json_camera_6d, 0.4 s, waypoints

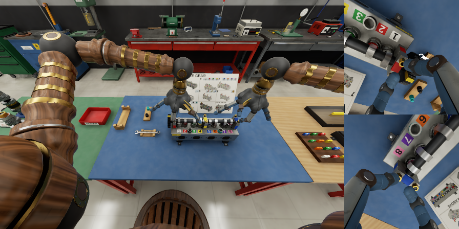R 383 15 643, 0 66 75, 16 -74 65, 18, tips 0 -19 179, 137 0 165, 0 19 179, -140 0 163. L 15 13 646, -9 66 75, -26 71 -65, 18, tips 0 18 178, 139 0 164, -1 -19 179, -137 0 165. Base. Head 10 48. Camera 689, 0 -66 -75
{"right": {"position": [0.383, 0.015, 0.643], "rotation": [-0.988, -0.118, 0.102, 0.156, -0.744, 0.650], "gripper": 0.018, "thumb": [0.000, -0.019, 0.179], "index": [0.137, 0.000, 0.165], "middle": [0.000, 0.019, 0.179], "ring": [-0.140, 0.000, 0.163]}, "left": {"position": [0.015, 0.013, 0.646], "rotation": [0.963, 0.248, -0.107, -0.256, 0.712, -0.653], "gripper": 0.018, "thumb": [0.000, 0.018, 0.178], "index": [0.139, 0.000, 0.164], "middle": [-0.001, -0.019, 0.179], "ring": [-0.137, 0.000, 0.165]}, "base": [0.000, 0.000, 0.000], "head": [0.176, 0.841]}

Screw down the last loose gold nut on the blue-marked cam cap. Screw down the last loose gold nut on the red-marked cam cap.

{"right": {"position": [0.383, 0.026, 0.644], "rotation": [-0.915, 0.302, -0.266, -0.402, -0.685, 0.607], "gripper": 0.019, "thumb": [0.000, -0.019, 0.179], "index": [0.145, 0.000, 0.158], "middle": [0.000, 0.019, 0.179], "ring": [-0.146, 0.000, 0.157]}, "left": {"position": [0.015, 0.024, 0.647], "rotation": [0.990, -0.029, 0.135, 0.111, 0.751, -0.650], "gripper": 0.019, "thumb": [0.000, 0.018, 0.178], "index": [0.146, 0.000, 0.158], "middle": [-0.001, -0.020, 0.179], "ring": [-0.144, 0.000, 0.160]}, "base": [0.000, 0.000, -0.001], "head": [0.176, 0.841]}
